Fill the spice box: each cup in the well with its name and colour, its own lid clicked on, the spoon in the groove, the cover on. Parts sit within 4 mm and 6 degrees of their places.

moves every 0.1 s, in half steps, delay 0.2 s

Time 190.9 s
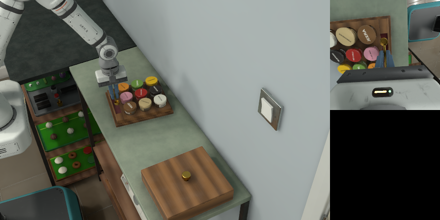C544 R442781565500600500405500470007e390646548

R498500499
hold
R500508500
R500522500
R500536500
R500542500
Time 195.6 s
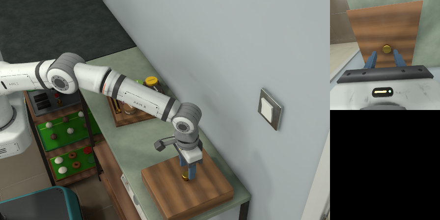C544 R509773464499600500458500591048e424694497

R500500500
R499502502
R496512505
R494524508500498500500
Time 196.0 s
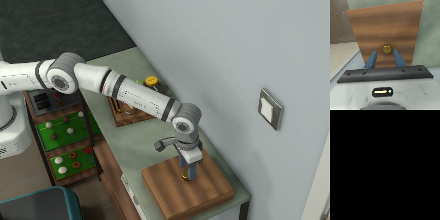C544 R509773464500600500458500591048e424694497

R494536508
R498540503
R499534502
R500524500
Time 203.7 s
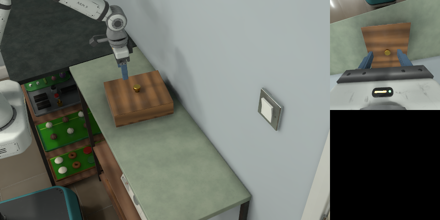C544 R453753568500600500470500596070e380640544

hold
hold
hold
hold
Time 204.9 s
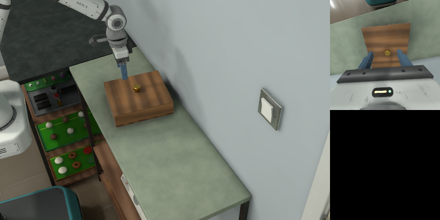C544 R453753568500600500471500596070e380640545

done
